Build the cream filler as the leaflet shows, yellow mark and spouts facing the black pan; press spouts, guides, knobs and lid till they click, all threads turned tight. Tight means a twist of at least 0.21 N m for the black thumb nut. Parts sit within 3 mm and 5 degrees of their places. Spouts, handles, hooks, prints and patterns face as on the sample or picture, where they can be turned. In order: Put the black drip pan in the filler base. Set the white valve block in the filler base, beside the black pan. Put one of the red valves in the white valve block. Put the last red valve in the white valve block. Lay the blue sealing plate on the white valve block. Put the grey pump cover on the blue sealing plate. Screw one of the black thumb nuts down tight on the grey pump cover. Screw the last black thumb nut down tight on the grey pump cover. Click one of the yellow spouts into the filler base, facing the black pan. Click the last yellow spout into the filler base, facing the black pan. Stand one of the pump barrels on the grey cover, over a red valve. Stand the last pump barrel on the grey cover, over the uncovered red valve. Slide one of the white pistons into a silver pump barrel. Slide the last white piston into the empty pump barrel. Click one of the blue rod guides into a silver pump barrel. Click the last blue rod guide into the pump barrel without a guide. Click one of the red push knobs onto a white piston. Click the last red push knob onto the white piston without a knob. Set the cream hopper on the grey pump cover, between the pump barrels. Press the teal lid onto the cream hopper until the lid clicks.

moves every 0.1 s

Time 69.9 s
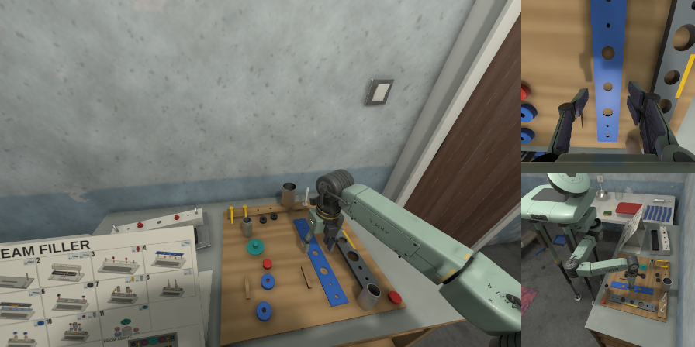C534 R547632340500600500598500519064e586576259 E491534

R500515500
R500517500
R499514500
R500509500
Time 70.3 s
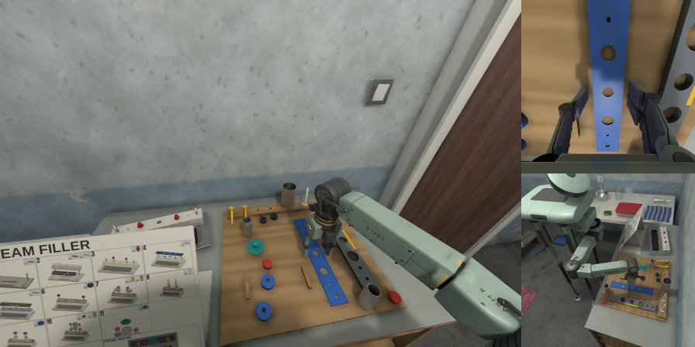C534 R547639340500600500598500519064e586579259 E491534

hold
hold
R500500500500500500485
hold
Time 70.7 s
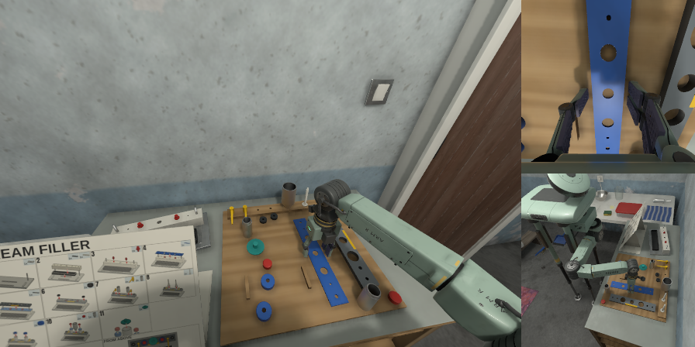C534 R547640340500600500598500519063e586580259 E491534

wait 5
R500500500500500500497
hold
hold
hold
hold
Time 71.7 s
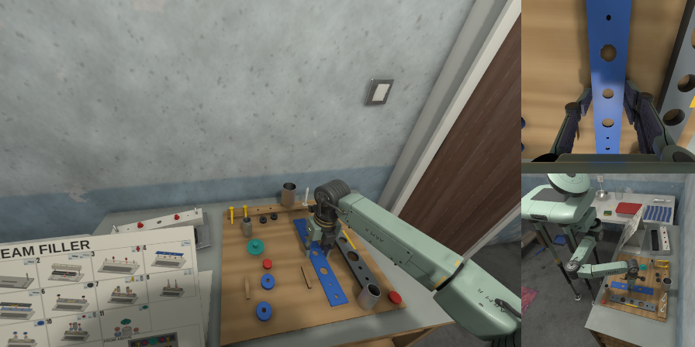C534 R547640340500600500598500519052e586580259 E491534

R500492500
R499481501
R494467501
R487458502
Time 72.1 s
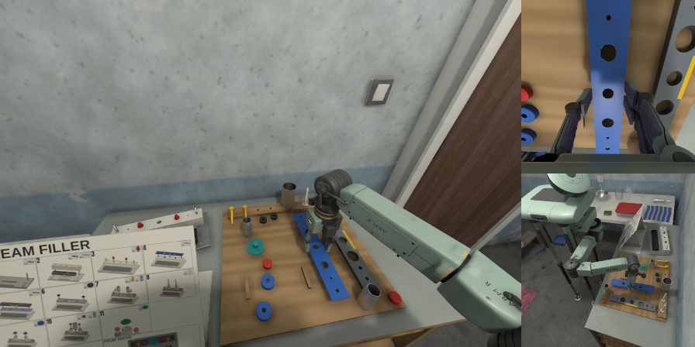C534 R546632341500600500598500519052e586576260 E491534

R476459504
R469467505
R470479505500499500500
R476489504500498500500
